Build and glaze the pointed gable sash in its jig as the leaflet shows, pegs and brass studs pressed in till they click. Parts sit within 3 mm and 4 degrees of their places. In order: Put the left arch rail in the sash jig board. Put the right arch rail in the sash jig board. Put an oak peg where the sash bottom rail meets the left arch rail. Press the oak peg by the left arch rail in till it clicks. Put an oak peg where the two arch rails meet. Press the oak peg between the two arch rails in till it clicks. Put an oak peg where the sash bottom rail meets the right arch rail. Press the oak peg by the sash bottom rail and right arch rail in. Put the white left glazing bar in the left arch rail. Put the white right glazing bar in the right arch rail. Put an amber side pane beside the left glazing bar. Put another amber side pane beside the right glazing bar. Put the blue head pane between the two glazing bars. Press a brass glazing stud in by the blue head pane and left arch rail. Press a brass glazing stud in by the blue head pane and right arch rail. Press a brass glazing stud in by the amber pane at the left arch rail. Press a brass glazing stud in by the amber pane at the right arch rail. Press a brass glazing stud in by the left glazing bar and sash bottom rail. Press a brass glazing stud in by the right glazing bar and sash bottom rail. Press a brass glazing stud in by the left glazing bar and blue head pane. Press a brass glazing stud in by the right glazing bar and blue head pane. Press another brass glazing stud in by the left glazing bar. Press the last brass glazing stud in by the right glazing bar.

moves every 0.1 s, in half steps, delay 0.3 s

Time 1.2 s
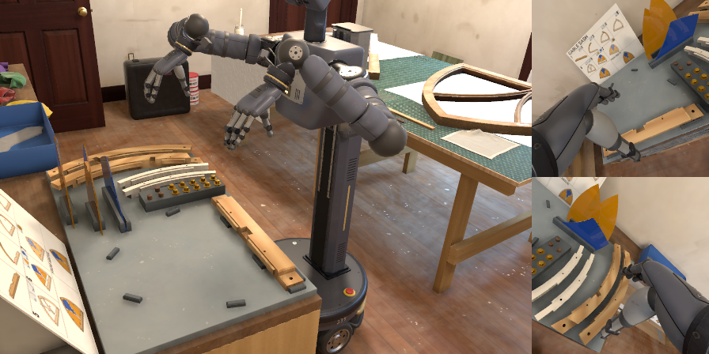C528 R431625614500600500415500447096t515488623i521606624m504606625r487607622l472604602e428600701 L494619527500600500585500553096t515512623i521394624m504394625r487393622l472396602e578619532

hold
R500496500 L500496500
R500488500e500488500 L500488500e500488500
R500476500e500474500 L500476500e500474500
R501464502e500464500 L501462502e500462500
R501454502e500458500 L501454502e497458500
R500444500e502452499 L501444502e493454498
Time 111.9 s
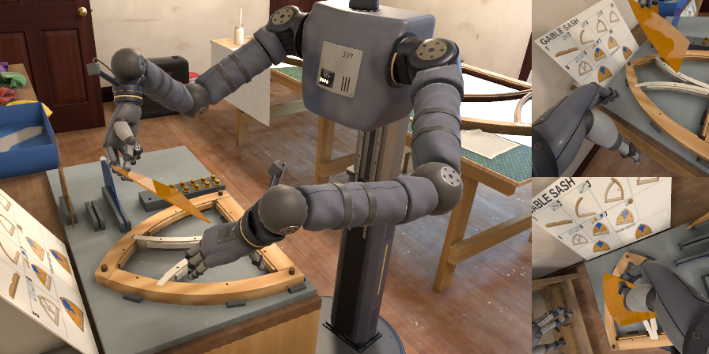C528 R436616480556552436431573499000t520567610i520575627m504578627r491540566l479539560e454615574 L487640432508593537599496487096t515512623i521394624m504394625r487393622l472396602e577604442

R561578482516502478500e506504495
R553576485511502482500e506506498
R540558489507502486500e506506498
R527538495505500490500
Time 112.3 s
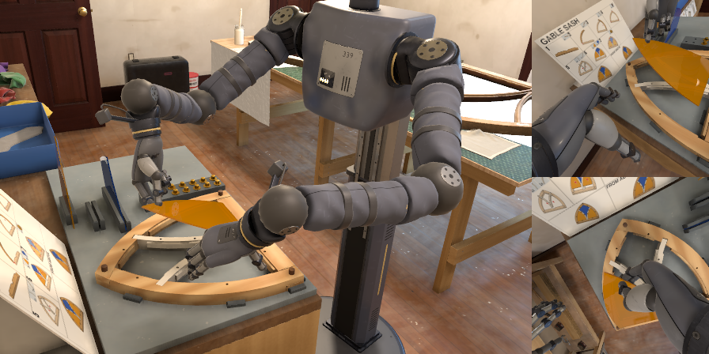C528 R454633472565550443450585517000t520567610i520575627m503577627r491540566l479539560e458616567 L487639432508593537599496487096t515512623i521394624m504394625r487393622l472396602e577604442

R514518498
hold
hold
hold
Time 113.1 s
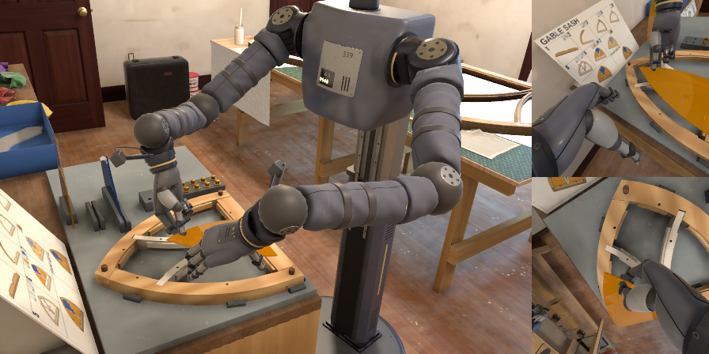C528 R464647469570546445460589523000t520567610i520575627m503577627r491540566l479539560e461618567 L487640432508593537599496487096t515512623i521394624m504394625r487393622l472396602e577604442

R501534504492500494500
R501538504492498494500
R501532504493500495500
R501526502
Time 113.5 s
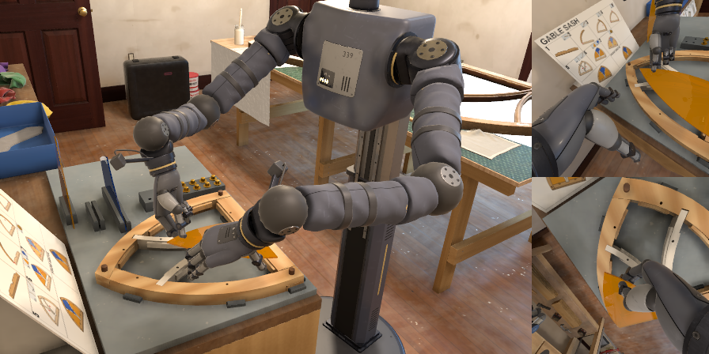C528 R464649469571544445461590521000t520567610i520575627m503577627r491540566l479539560e461620568 L487640432508593537599496487096t515512623i521394624m504394625r487393622l472396602e577604442

R500520500
R501516502502500499500
R498512507502500496500
R495508510503500497500
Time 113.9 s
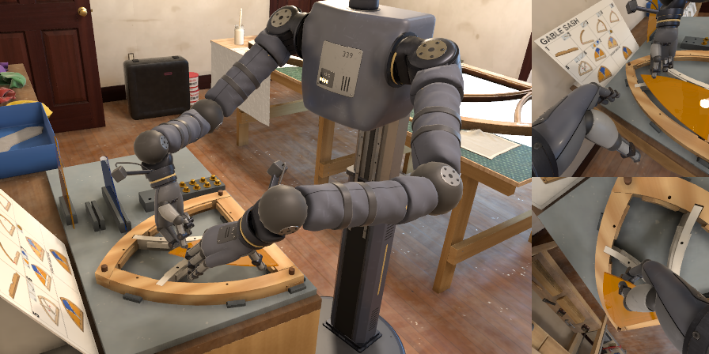C528 R464656470572539443463592517000t520567610i520575627m503577627r491540566l479539560e463624570 L487640432508593537599496487096t515512623i521394624m504394625r487393622l472396602e577604442

R494506505507500499500
R499508498510498499500
R505510493510498499500
R506510492510500499500
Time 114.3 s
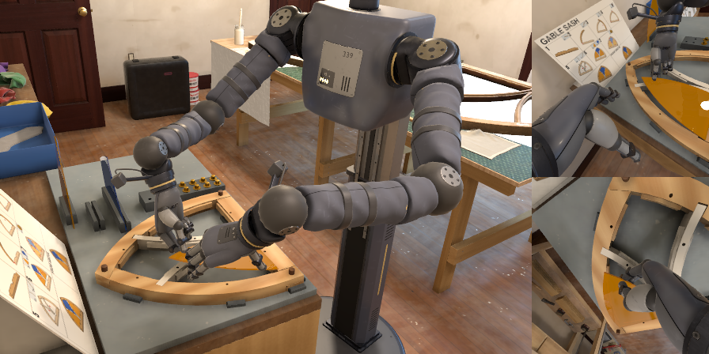C528 R464659471572539443464592517000t520567610i520575627m503577627r491540566l479539560e464624570 L487640432508593537599496487096t515512623i521394624m504394625r487393622l472396602e577604442

hold
hold
hold
hold
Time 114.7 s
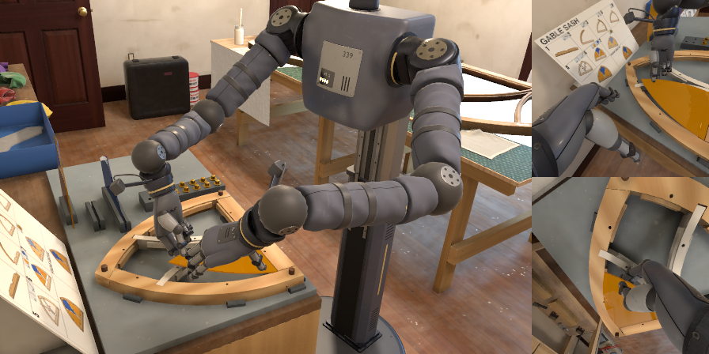C528 R464662469573543446464590523000t520567610i520575627m503577627r491540566l479539560e464622566 L487640432508593537599496487096t515512623i521394624m504394625r487393622l472396602e577604442

R500500500502500499500t499496503i500499500m500499500
Rt493468514i500499500
R501498502t495471513
Rt494465512i500499500
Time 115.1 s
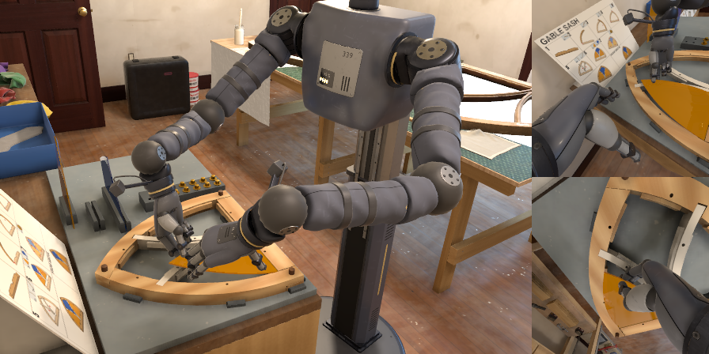C528 R464662469573543447464590524000t520567610i520575627m503577627r491540566l479539560e464622566 L487639432508593537599496487096t515512623i521394624m504394625r487393622l472396602e577604442

R501500502500500500500t493459504i500501500m500500499
Rt492459500i500501500m500500499
Rt493459495m500499500
Rt495466491i500499500m500499501
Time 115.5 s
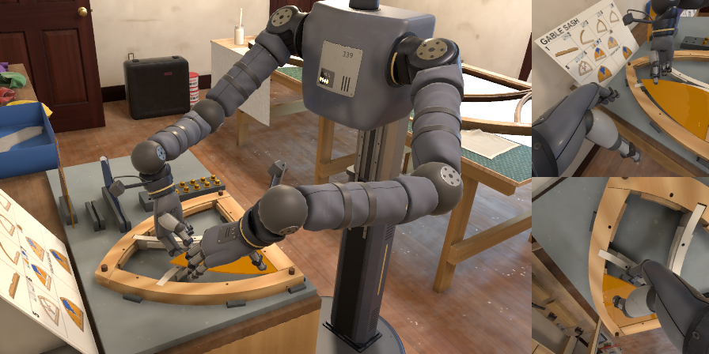C528 R464662470573543447465590525023t514538624i520574627m503577627r491540566l479539560e464622566 L487640432508593537599496487096t515512623i521394624m504394625r487393622l472396602e577604442

Rt497475491i500499500
hold
hold
Rt500499499
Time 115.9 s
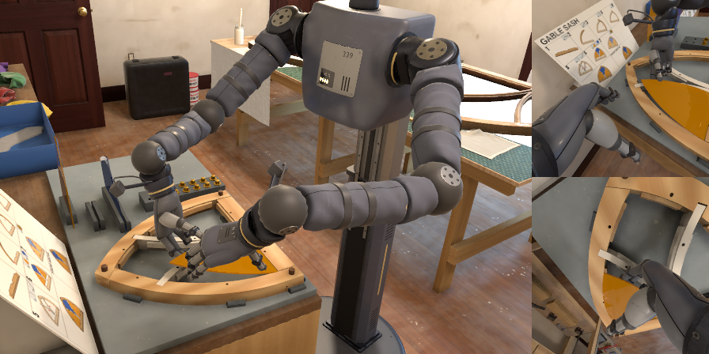C528 R464662470573543447464590525072t506489622i521575627m503578627r491540566l479539560e464622566 L487640432508593537599496487096t515512623i521394624m504394625r487393622l472396602e577604442

hold
Rt500501501
Rt500502502
hold
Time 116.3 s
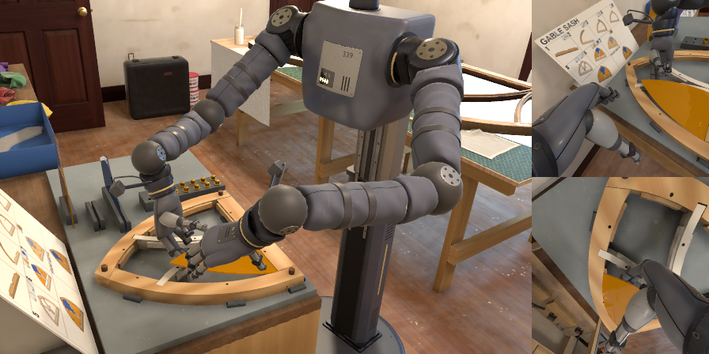C528 R464662470573543447464590525086t504475616i521575627m503577628r491540566l479539560e464622566 L487640432508593537599496487096t515512623i521394624m504394625r487393622l472396602e577604442

R500500500501500504500t499496498
R498500501505500509500t499493496
R500502500509500513500
R503504497513500518500t500496498
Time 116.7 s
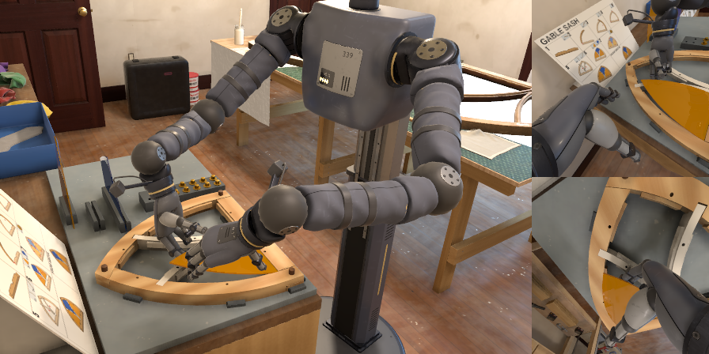C528 R464662470573543447464590525081t505480619i521575627m503577628r491540566l479539560e464622566 L487639432508593537599496487096t515512623i521394624m504394625r487393622l472396602e577604442

R503504495517500522500t500501501
R505504493519500525500
R505508493519502525500t500499499
R503508495519502525500t500495497
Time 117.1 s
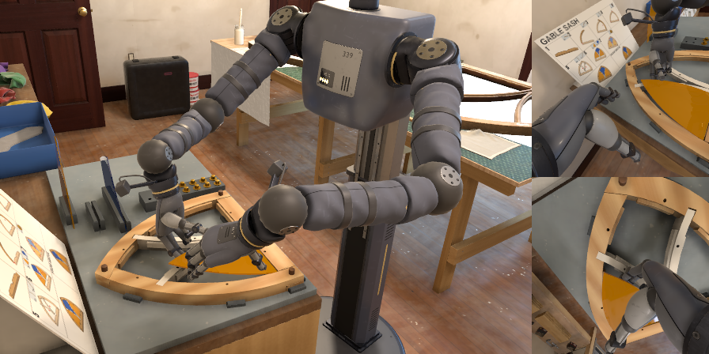C528 R464663469567555451455583531086t504475616i521575627m503577628r491540566l479539560e464621564 L487639432508593537599496487096t515512623i521394624m504394625r487393622l472396602e577604442

R502508496519500525500t500496498
R503508495519500525500t500501501
R505510496518500524500t500502501
R505510496517500525500t500499499
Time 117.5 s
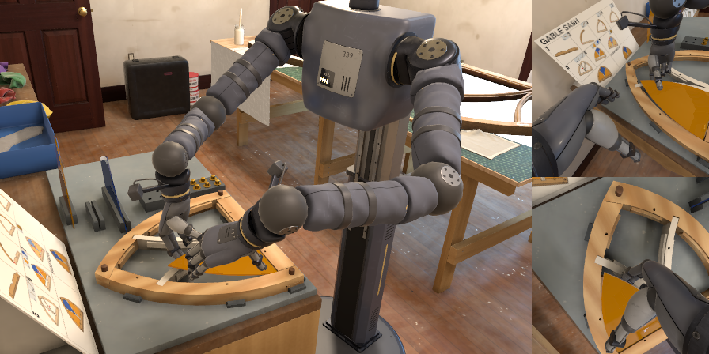C528 R464666468555573460441568543086t504475616i521575627m503577628r491540566l479539560e465617558 L487640432508593537599496487096t515512623i521394624m504394625r487393622l472396602e577604442

R506508500517500525500t500496498e510480472
R505504503517500522500t500499499e505474475
R505502509514502519500t500501501
R507500515510502515500t500499500e499486490
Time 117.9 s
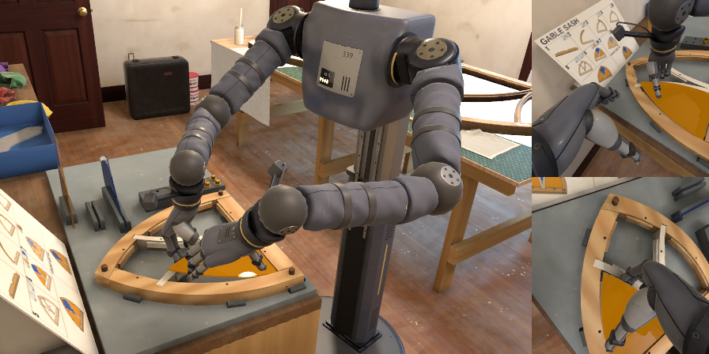C528 R464668468540586470430550550085t504476616i521575627m503577628r491540566l479539560e469614551 L487640432508593537599496487096t515512623i521394624m504394625r487393622l472396602e577604442

R503500524508500509500t500498499e485488507
R490500538504500505500t499495497e468496528
R478498545e463504540
R471490543t500498499
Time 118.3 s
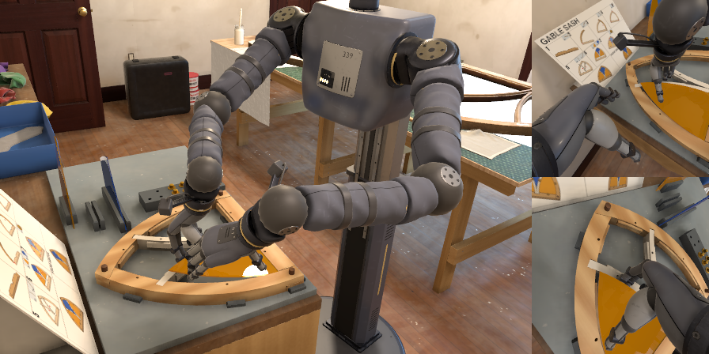C528 R465669470529593478425537555082t505479618i521575627m503577628r491540566l479539560e470610547 L487639432508593537599496487096t515512623i521394624m504394625r487393622l472396602e577604442

R474478534
R483464520
R491456508e480478507
R497456503e480468499
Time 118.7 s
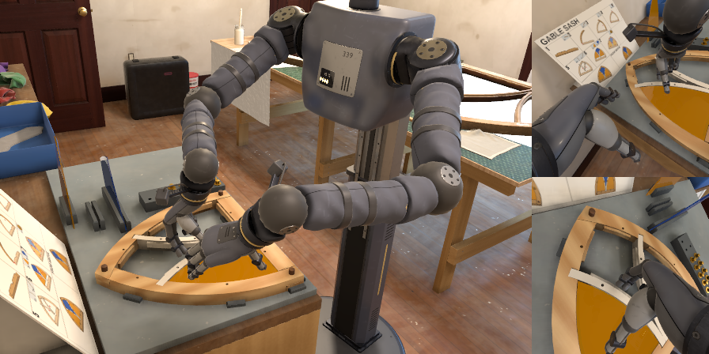C528 R461668478527594479424534555087t504474615i521575627m503577628r491540566l479539560e463609554 L487639432508593537599496487096t515512623i521394624m504394625r487393622l472396602e577604442

R498468501e485470497
hold
R500496500
hold
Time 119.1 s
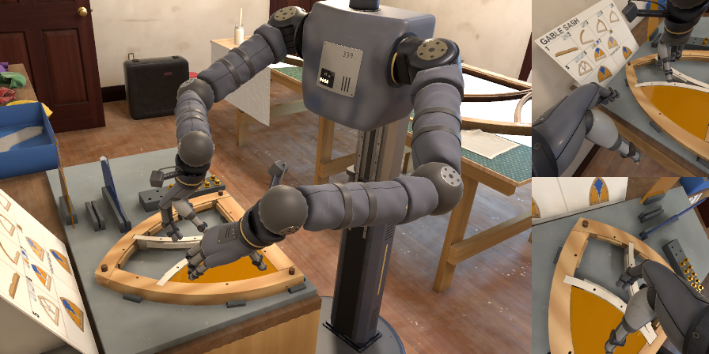C528 R459659481527594479424534555086t504475616i521575627m503577628r491540566l479539560e458605557 L487640432508593537599496487096t515512623i521394624m504394625r487393622l472396602e577604442

hold
hold
hold
Re508518501
Re518534500
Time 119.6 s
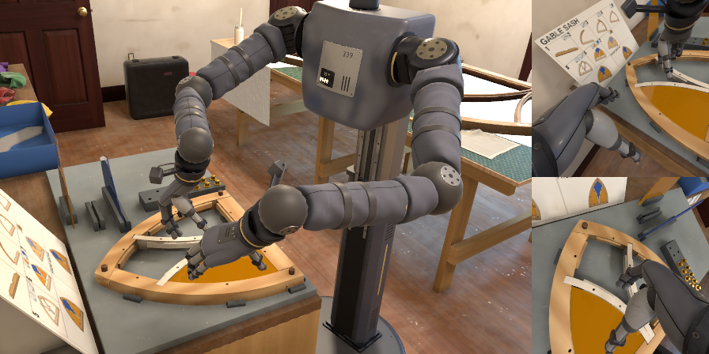C528 R459658481527594480424534555086t504475616i521575627m503577628r491540566l479539560e457603557 L487640432508593537599496487096t515512623i521394624m504394625r487393622l472396602e577604442

Re524540500
Re526538499
Re527536498
hold
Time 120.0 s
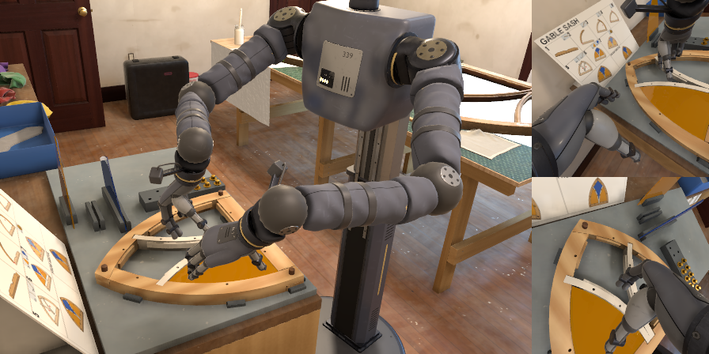C528 R459658481528594480424534555086t504475616i521575627m503577628r491540566l479539560e459607557 L487640432508593537599496487096t515512623i521394624m504394625r487393622l472396602e577604442

hold
hold
R485494507496496498500t511517508i503496498m503494497
R465490517491490492500t511524508e469494538
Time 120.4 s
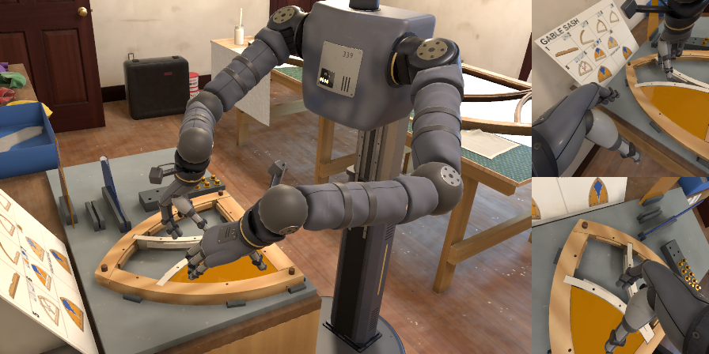C528 R459658481528594480424534556086t504475616i521575627m503577628r491540566l479539560e464613556 L487639432508593537599496487096t515512623i521394624m504394625r487393622l472396602e577604442

R434492536483484483500e451496569
R406494550476478478500t503516502i501500500
R389496562471474475500t501513500
R385492568468470475500t500513500
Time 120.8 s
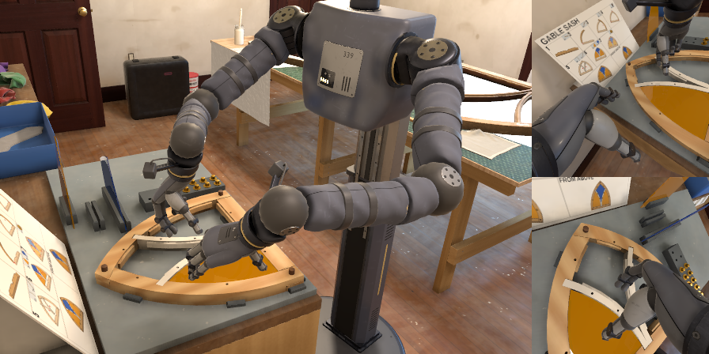C528 R456657482530593478423538552069t512487622i523571625m506572625r491540566l479539560e461613560 L487640432508593537599496487096t515512623i521394624m504394625r487393622l472396602e577604442

R390484577466470482500t500513500
R402472585465470490500t500514500
R421460595464470502500t500502500i500499500l500500499
R435450602464472510500t500510499i499495499m500495499r499500499l500500498e488486627
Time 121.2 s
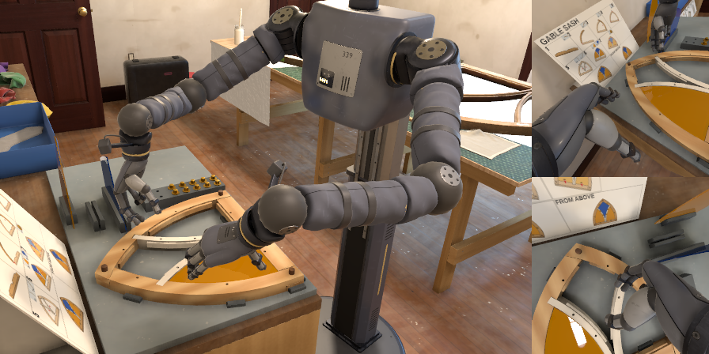C528 R431655496553578467424561524047t515509624i524571625m506571625r491540566l479539560e451613580 L487639432508593537599496487096t515512623i521394624m504394625r487393622l472396602e577604442

R446444608465474517500t500503500i500499500m500500501r499500500l500500499
R453440610464476523500t500505500i500501500
R457438609463478524500t500506499i500499500m500499500
R451442606461480526500t500502500i500502500m500501500r500500501l501500501
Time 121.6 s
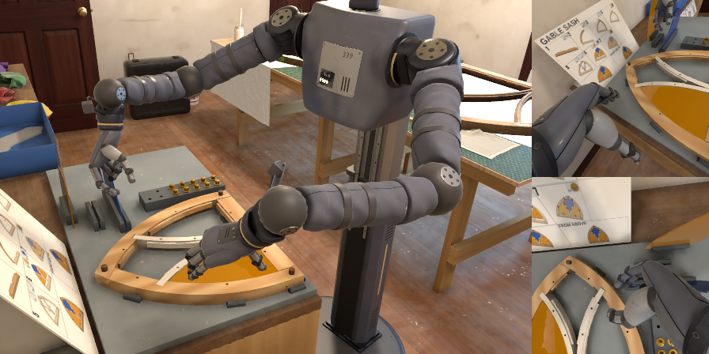C528 R415646516559570460421561491035t515519624i523569625m506569624r490540565l478539559e447611605 L487640432508593537599496487096t515512623i521394624m504394625r487393622l472396602e577604442

R435452599457488530500
R416464586454498532500
R399482564451512535500
R389502540449522533500
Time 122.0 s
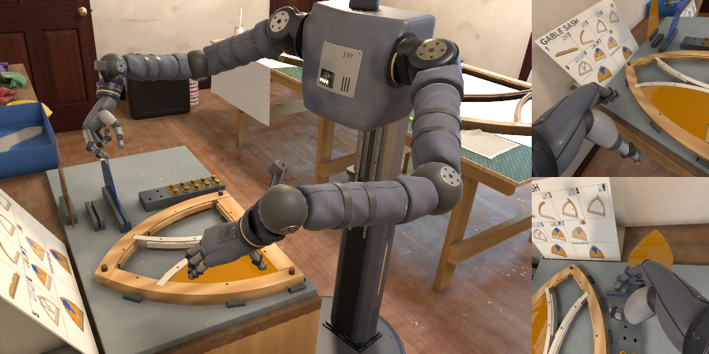C528 R405633539552568449415538464031t515524624i523569625m506569625r490540566l479539559e451606632 L487639432508593537599496487096t515512623i521394624m504394625r487393622l472396602e577604442

R392518522454528529500
R403524510460530524500
R429522503471524515500
R456516498479516510500
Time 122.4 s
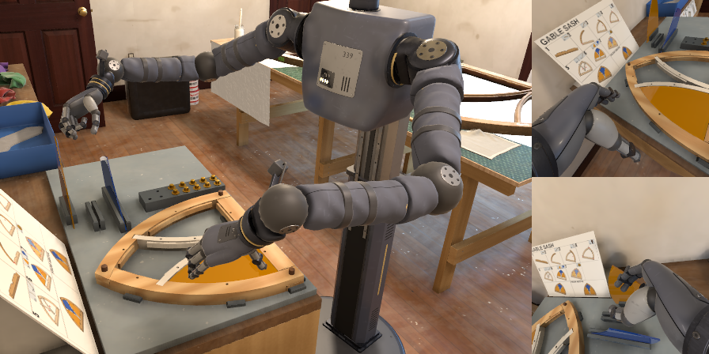C528 R382629551530556422406502466033t515523624i524571625m506571625r490540566l479539560e457609640 L487639432508593537599496487096t515512623i521394624m504394625r487393622l472396602e577604442

R480508496
R495506497
R500502497500502500500
hold
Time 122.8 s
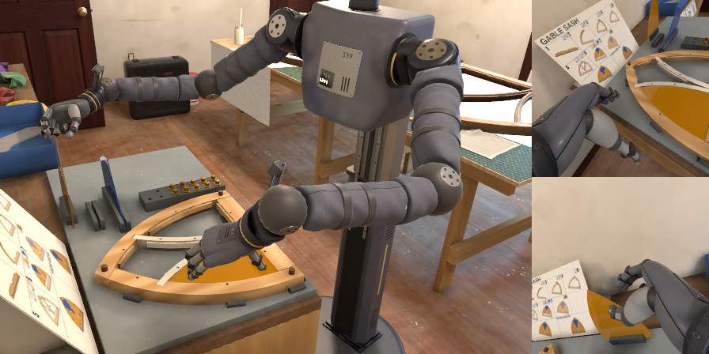C528 R368632552512542410403486480033t515523624i524571625m506571625r490540566l479539560e460620630 L487640432508593537599496487096t515512623i521394624m504394625r487393622l472396602e577604442

hold
hold
hold
hold
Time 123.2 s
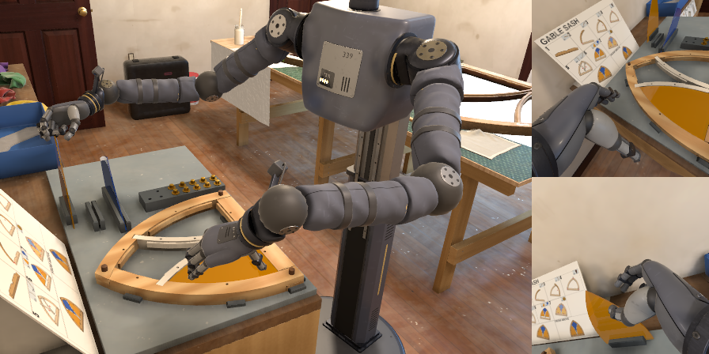C528 R367632551510541410403485482033t515523624i524571625m506571625r490540566l479539560e460621629 L487639432508593537599496487096t515512623i521394624m504394625r487393622l472396602e577604442

R502500499
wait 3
R508506485
R516516470
R521524458
R524524455
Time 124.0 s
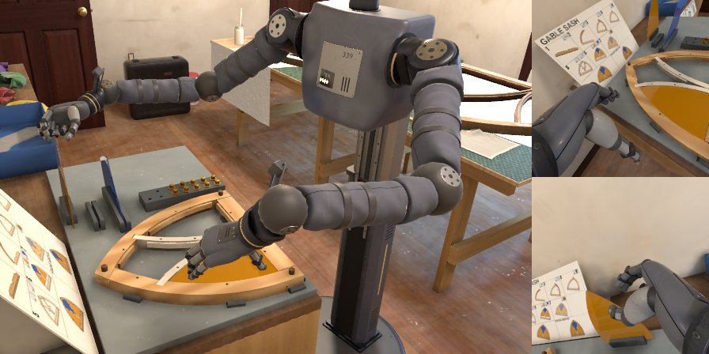C528 R368632551510541410403486482033t515523624i524571625m506571625r490540566l479539560e460621629 L487639432508593537599496487096t515512623i521394624m504394625r487393622l472396602e577604442

R527520464
R524514476
R516508488
hold
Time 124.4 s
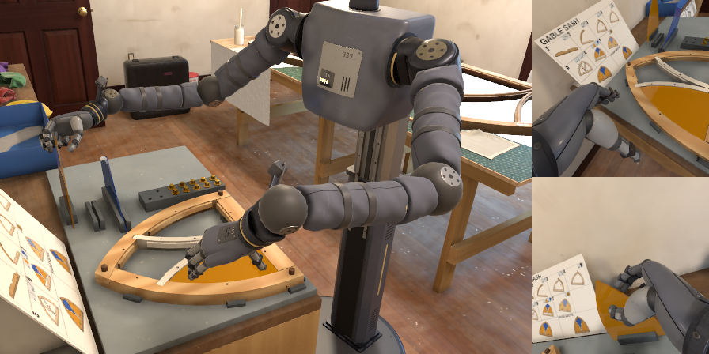C528 R372637543511541410403486482033t515523624i524571625m506571625r490540566l479539560e462625626 L487639432508593537599496487096t515512623i521394624m504394625r487393622l472396602e577604442

hold
hold
hold
hold
R498498501
